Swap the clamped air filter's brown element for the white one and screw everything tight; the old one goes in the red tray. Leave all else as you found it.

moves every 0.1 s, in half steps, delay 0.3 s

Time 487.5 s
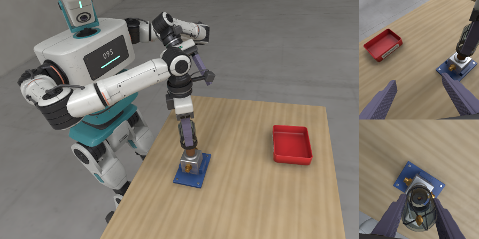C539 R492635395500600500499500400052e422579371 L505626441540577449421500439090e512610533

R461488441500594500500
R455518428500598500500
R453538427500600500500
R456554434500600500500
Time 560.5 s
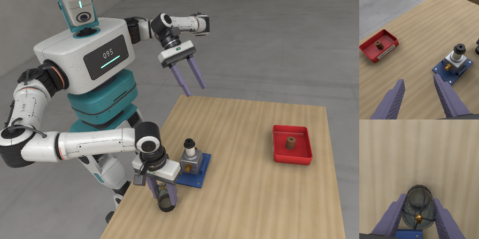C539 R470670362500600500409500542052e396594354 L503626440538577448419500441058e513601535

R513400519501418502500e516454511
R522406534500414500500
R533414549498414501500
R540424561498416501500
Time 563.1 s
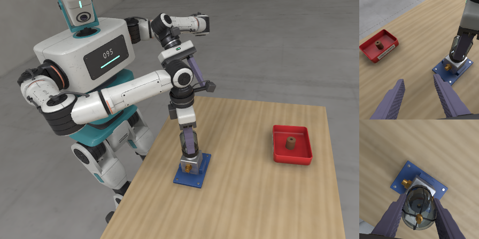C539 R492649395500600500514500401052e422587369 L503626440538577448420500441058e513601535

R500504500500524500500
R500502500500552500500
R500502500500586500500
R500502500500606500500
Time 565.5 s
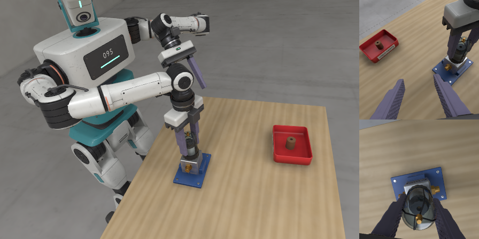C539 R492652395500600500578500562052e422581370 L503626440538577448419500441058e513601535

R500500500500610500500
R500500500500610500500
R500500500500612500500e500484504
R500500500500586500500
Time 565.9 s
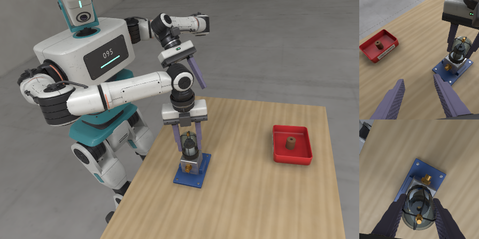C539 R492652395500600500598500481052e422579371 L503626440538577448419500441058e513601535

R500500500500540500500
R500500500500510500500
hold
hold
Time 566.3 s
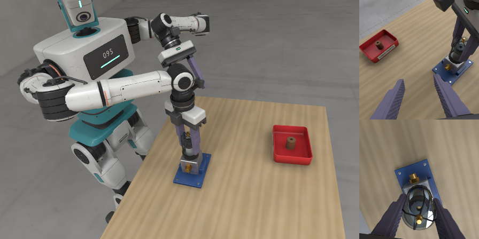C539 R492652395500600500563500422052e422577371 L503626440538577448420500441058e513601535

R500500500500500500511
hold
hold
hold
R500502500500474500500
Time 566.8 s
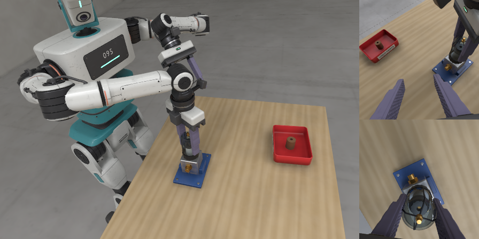C539 R492652395500600500562500421054e422577371 L503626440538577448419500441058e513601535

R500502500500426500500
R500502500500396500500
R500502500500386500500
R500500500500384500500
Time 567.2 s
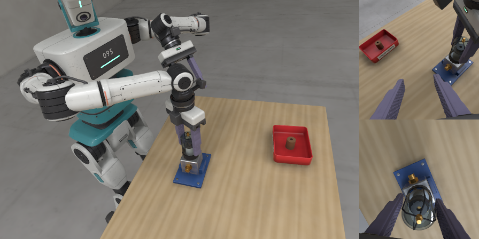C539 R492652395500600500574500432063e422578371 L503626440538577448420500441058e513601535

R500500500500386500500
R500500500500386500500
R500500500500386500500
R500500500500386500500
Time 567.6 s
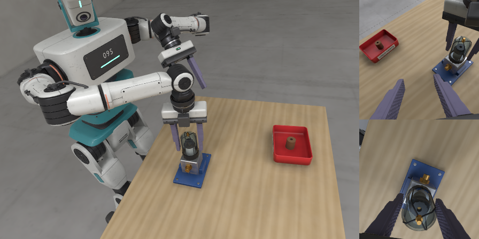C539 R492652395500600500599500513063e422581370 L503626440538577448419500441058e513601535

R500502500500384500500
R500500500500384500500e500500500
R500500500500386500500
R500500500500386500500
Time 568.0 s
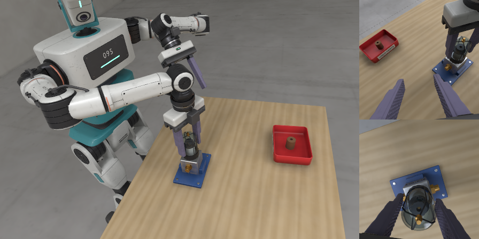C539 R492652395500600500553500585063e422583370 L503626440538577448419500441058e513601535

R500500500500384500500
R500500500500384500500
R500500500500386500500
R500500500500386500500
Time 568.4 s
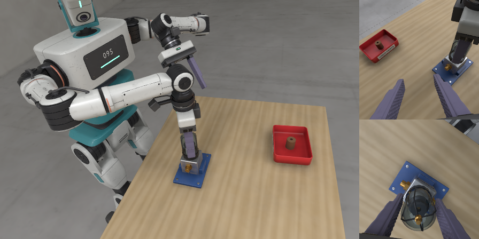C539 R492652395500600500467500595063e422584370 L503626440538577448420500441058e513601535

R500500500500384500500
R500500500501384502500
R500500500501386502500
R501500502500386500500
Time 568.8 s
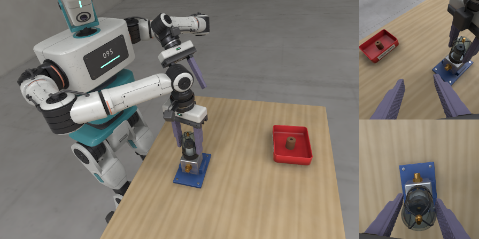C539 R492652395500600500406501534063e422586369 L503626440538577448419500441058e513601535

R500500500499384498500
R499500498500384500500e497498499
R500500500500386500500
R501500502500386500500
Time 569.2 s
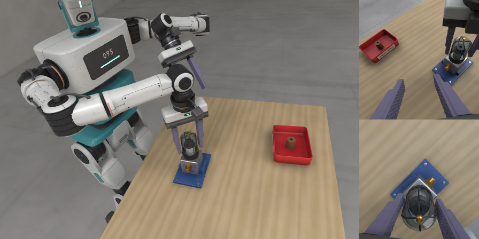C539 R492652395500600500414500449063e422587369 L503626440538577448419500441058e513601535

R500500500500386500500
R500500500500412500477
R500500500500458500500
hold
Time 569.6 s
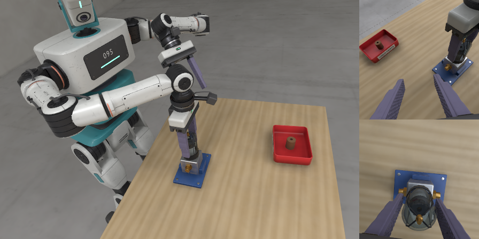C539 R492652395500600500485500401063e422588369 L503626440538577448420500441058e513601535

hold
hold
hold
R500500500500526500500
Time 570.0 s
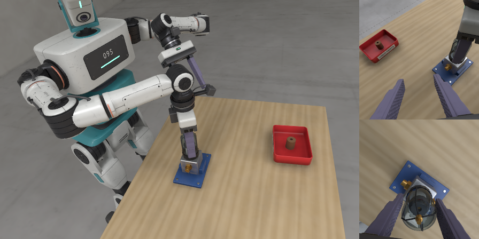C539 R492652395500600500515500401053e422588369 L503626440538577448420500441058e513601535

R500500500500574500500
R500500500500606500500
R500500500500614500500
R500500500500616500500e501488502
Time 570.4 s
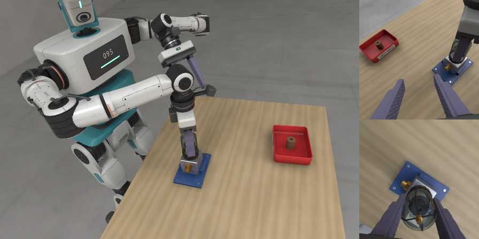C539 R492652395500600500498500400053e422588369 L503626440538577448419500441058e513601535

R500500500500616500500
R500500500500616500500
R500500500500616500500
R500500500501616502500
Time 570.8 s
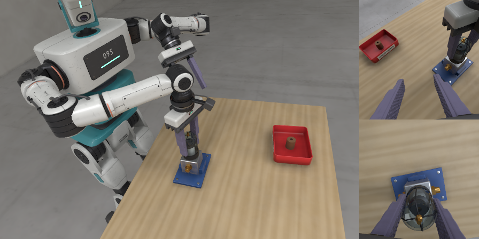C539 R492652395500600500422500437053e422586369 L503626440538577448419500441058e513601535

R500500500501616502500
R498500501501616502500
R498500501500616500500
R498500501500616500500
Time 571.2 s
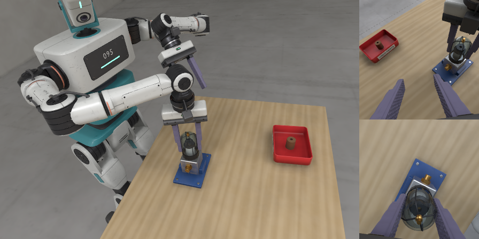C539 R492652395500600500402500522053e422586369 L503626440538577448420500441058e513601535

R500500500501616502500e502488504
R500500500500614500500
R500500500500616500500
R500500500502616499500
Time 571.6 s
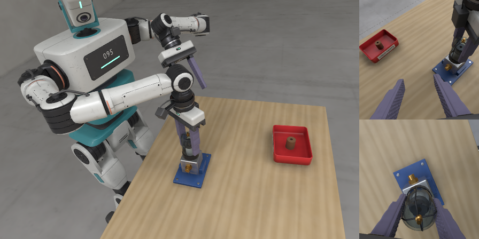C539 R492652395500600500456500590053e422584370 L503626440538577448419500441058e513601535

R500500500502616499500
R500500500500616500500
R500500500500616500500
R500500500500616500500
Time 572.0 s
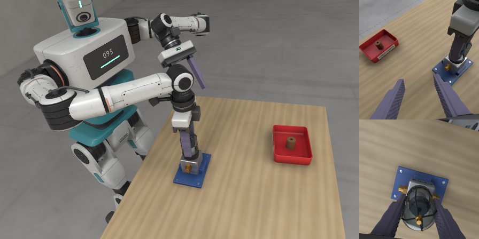C539 R492652395500600500541500591053e422582370 L503626440538577448419500441058e513601535

R500500500500616500500e496486502
R500500500500616500500
R500500500500616500500
R500500500500616500500
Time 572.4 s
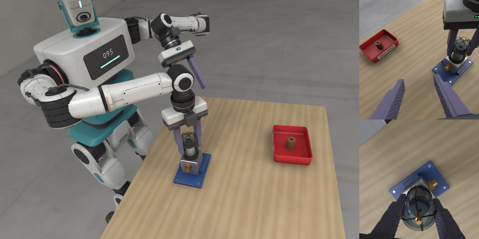C539 R492652395500600500597500525053e422580370 L503626440538577448420500441058e513601535

R500500500500616500500
R500500500500588500500
R500500500500542500500
hold
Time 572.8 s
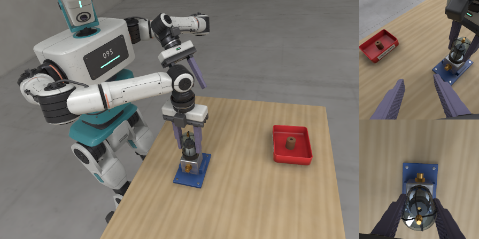C539 R492652395500600500580500440053e422578371 L503626440538577448420500441058e513601535

hold
R500500500500500500510
hold
hold
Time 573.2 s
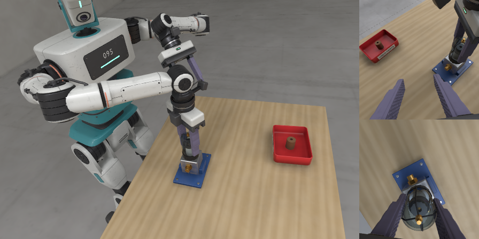C539 R492653395500600500559500419053e422578371 L503626440538577448419500441058e513601535

hold
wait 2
R500500500500490500500
R500500500500450500500
R500500500500408500500
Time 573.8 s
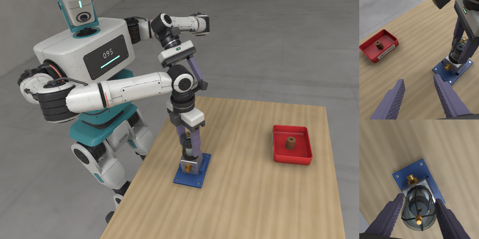C539 R492652395500600500559500419063e422578371 L503626440538577448419500441058e513601535

R500500500500388500500
R500500500499384498500
R500500500499384498500e499502498
R500500500500384500500
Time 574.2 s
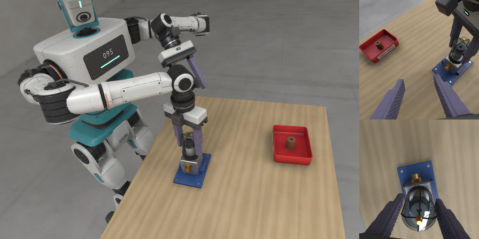C539 R492653395500600500590500456063e422580371 L503626440538577448419500441058e513601535

R500500500500384500500
R500500500500384500500
R499500498500384500500
R500500500500384500500
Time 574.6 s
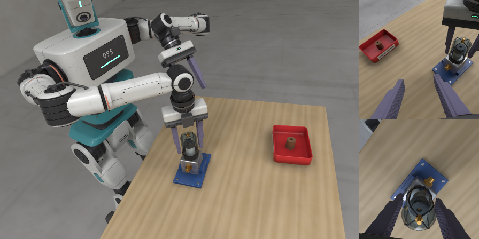C539 R492652395500600500590500543063e422581370 L503626440538577448419500441058e513601535

R500500500500384500500
R500500500500384500500
R500500500500386500500
R500500500500386500500
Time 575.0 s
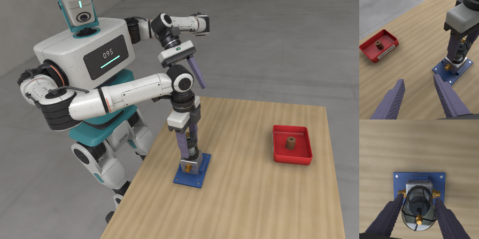C539 R492652395500600500523500597063e422584370 L503626440538577448419500441058e513601535

R500500500500384500500
R500500500500384500500e500500500
R500500500500384500500
R500500500500384500500
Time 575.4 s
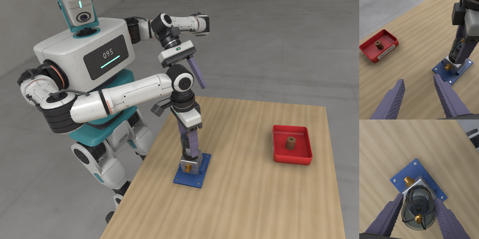C539 R492652395500600500439500579063e422586369 L503626440538577448419500441058e513601535

R500500500500384500500
R500500500500384500500
R500500500500384500500
R500500500500384500500
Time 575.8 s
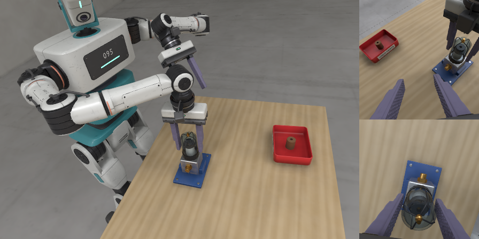C539 R492652395500600500400500502063e422586369 L503626440538577448419500441058e513601535

R500500500500384500500
R500500500500384500500
R500500500498384501500
R500500500498394501477e501496502
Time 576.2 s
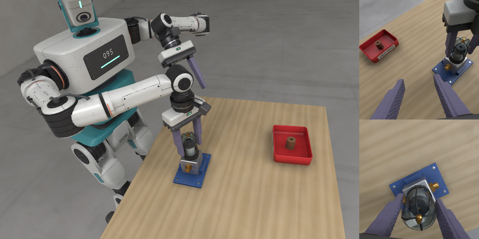C539 R492652395500600500436500423063e422588369 L503626440538577448419500441058e513601535

R501502502500434500500
R500500500
hold
R500500500500500500500
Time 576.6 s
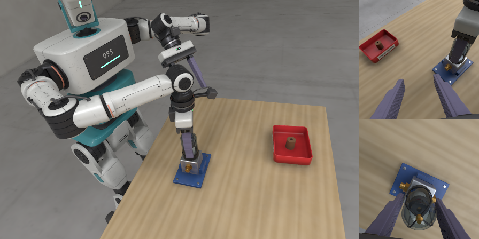C539 R492652395500600500511500401063e422588369 L503626440538577448419500441058e513601535

hold
R500500500500508500500
R500500500500550500500
R500500500500594500500
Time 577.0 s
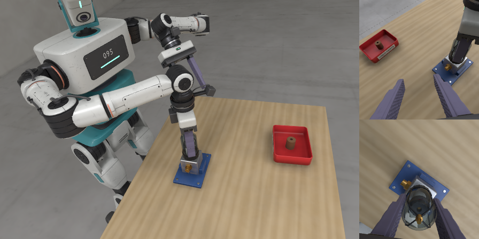C539 R492652395500600500516500401053e422588369 L503626440538577448419500441058e513601535

R500500500500612500500
R500500500500614500500
R500500500500616500500
R500500500500616500500
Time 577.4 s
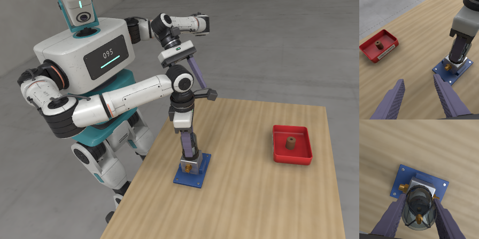C539 R492653395500600500467500405053e422588369 L503626440538577448419500441058e513601535

R500500500500616500500e501490502
R500500500500616500500
R500500500500616500500
R500500500500616500500
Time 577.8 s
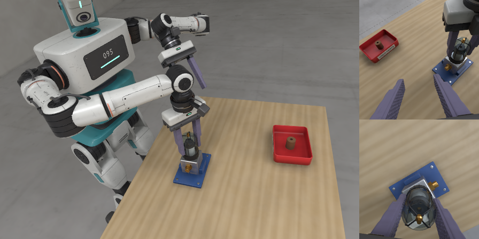C539 R492653395500600500406500466053e422587369 L503626440538577448420500441058e513601535

R500500500500616500500
R500500500500616500500
R500500500500616500500
R500500500500616500500e498488501
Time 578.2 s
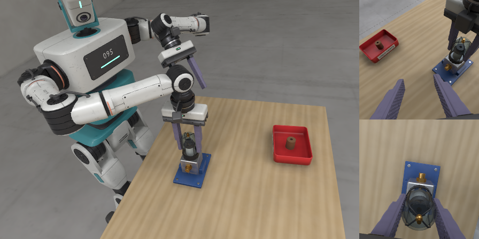C539 R492653395500600500414500552053e422586369 L503626440538577448420500441058e513601535

R498500501500616500500
R498500501500616500500
R498500501500616500500
R498500501500614500500
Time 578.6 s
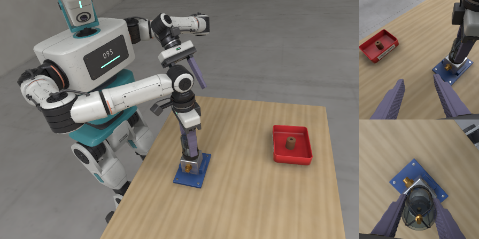C539 R492653395500600500487500599053e422584370 L503626440538577448419500441058e513601535

R498500501500614500500
R498500501500616500500
R498500501500616500500e499486503
R498500501500616500500
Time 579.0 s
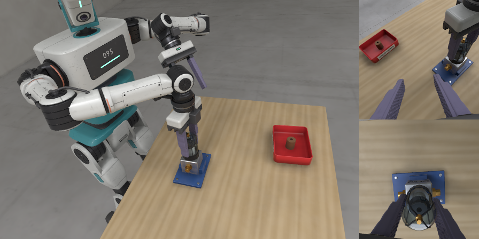C539 R492653395500600500568500573053e422582370 L503626440538577448419500441058e513601535

R500500500500616500500
R500500500500616500500
R500500500500616500500
R500500500500608500500
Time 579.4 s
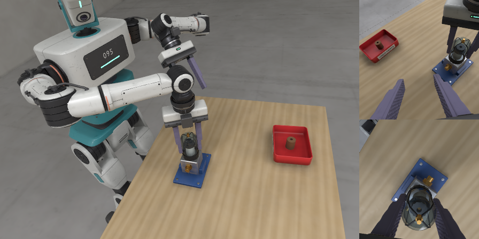C539 R492653395500600500600500492053e422580370 L503626440538577448420500441058e513601535

R500498500500566500500
R500498500500522500500
hold
hold
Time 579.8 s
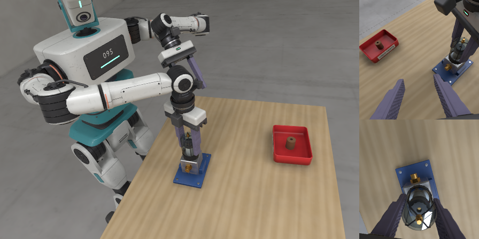C539 R492653395500600500563500422053e421578371 L503626440538577448420500441058e513601535

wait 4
R501496502
hold
hold
R500496500500500500510
hold
hold
R498498501
R498502501500474500500
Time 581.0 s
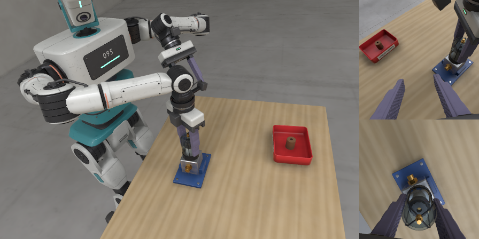C539 R492653395500600500560500420053e422578371 L503626440538577448419500441058e513601535

R500502500500428500500
R500502500500400500500
R500500500500392500500e499506498
R497500499500388500500
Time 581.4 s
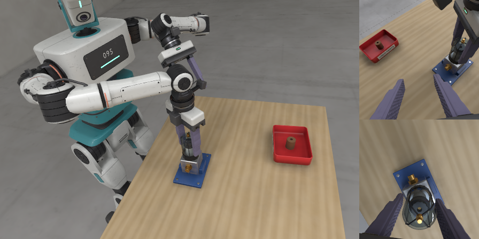C539 R492652395500600500572500430063e421579370 L503626440538577448419500441058e513601535

R500500500500388500500
R500502500500388500500
R500500500500388500500
R500500500500390500500
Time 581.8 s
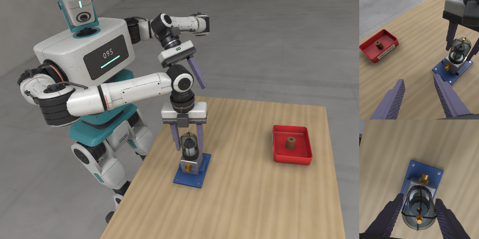C539 R492652395500600500600500507063e421581370 L503626440538577448419500441058e513601535

R500500500499390498500
R500500500499414498477
R500500500500460500500
hold
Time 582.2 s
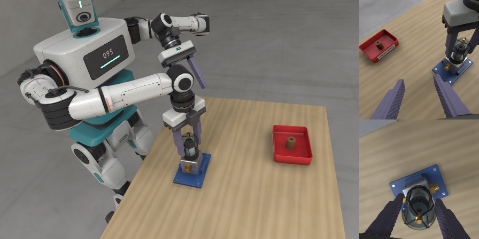C539 R492653395500600500560500580063e422583369 L503626440538577448420500441058e513601535

hold
hold
hold
R500500500500526500500
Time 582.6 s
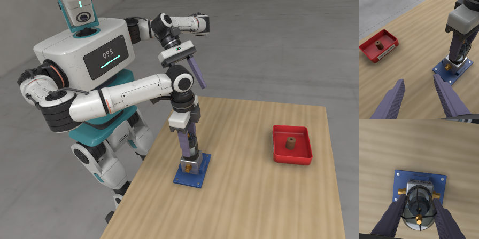C539 R492653395500600500535500594052e422584369 L503626440538577448419500441058e513601535

R500500500500574500500e502486504
R500500500500606500500
R500500500500616500500
R500500500500616500500
